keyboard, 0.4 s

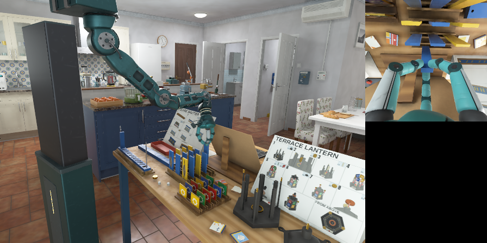R 135 409 1130, 4 100 6, -13 -5 99, 15, tips 0 -15 151, 12 7 150, -16 9 152. Base. Camera 589, 0 25 97, 100 -2 0

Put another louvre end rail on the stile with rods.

> a29 w46 i1 q15 x15 middle 0 -1 -1
